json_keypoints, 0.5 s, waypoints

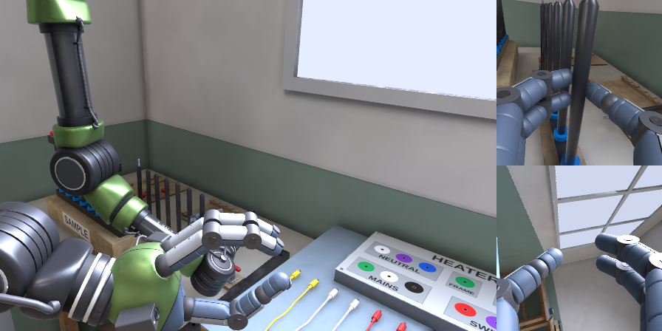R 404 -222 422, 97 0 25, -25 0 97, 30, tips 0 -24 146, 12 23 147, -12 23 147. L 317 367 152, -42 91 0, 91 42 1, 11, tips 0 14 144, 12 -14 146, -12 -14 146. Base. Camera 357 -504 619, 8 94 -34, 100 -8 3
{"right": {"points": [287.7, -221.5, 391.8, 410.1, -221.9, 398.2, 397.4, -221.9, 446.5], "thumb": [0.0, -24.2, 145.7], "index": [11.5, 22.9, 146.7], "middle": [-11.5, 22.9, 146.7]}, "left": {"points": [367.6, 257.9, 151.9, 331.0, 373.2, 152.1, 303.3, 360.4, 151.8], "thumb": [0.0, 13.9, 144.3], "index": [11.5, -13.6, 146.1], "middle": [-11.5, -13.9, 145.6]}, "base": [0.0, 0.0, 0.000]}

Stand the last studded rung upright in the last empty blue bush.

{"right": {"points": [288.0, -221.1, 392.1, 410.5, -221.4, 398.4, 397.8, -221.4, 446.8], "thumb": [0.0, -24.5, 145.8], "index": [11.5, 23.2, 146.8], "middle": [-11.5, 23.2, 146.8]}, "left": {"points": [406.2, 232.7, 164.8, 361.9, 345.3, 156.3, 331.6, 327.6, 153.0], "thumb": [0.0, 17.0, 144.3], "index": [11.5, -16.6, 146.1], "middle": [-11.5, -15.0, 145.5]}}
